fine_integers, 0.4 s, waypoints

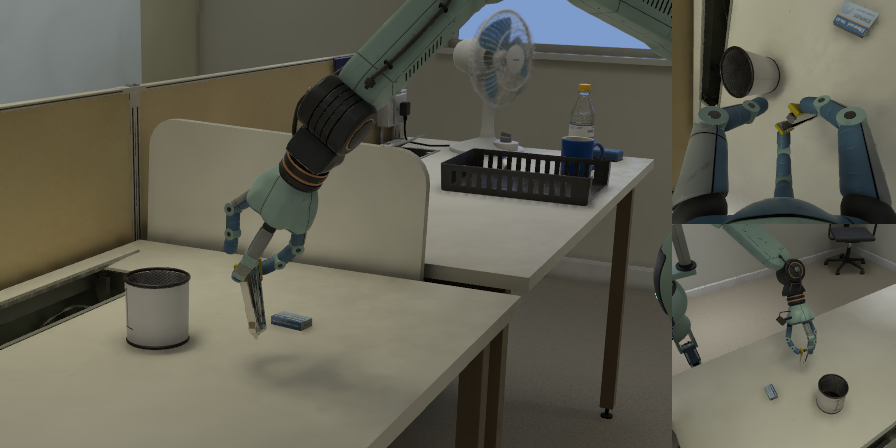R 555 409 134, 55 -10 -83, -81 16 -56, 42, tips 0 -29 146, 25 15 147, -25 14 147. Camera -117 1604 511, 40 -89 -23, -91 -42 2
55488,40915,13394,-17063,20724,-6334,4230,0,-2914,14649,2531,1455,14665,-2542,1422,14654

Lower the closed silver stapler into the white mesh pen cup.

55430,40909,14129,-17074,20750,-6345,2782,0,-2933,14654,2190,1383,14578,-2255,1338,14577
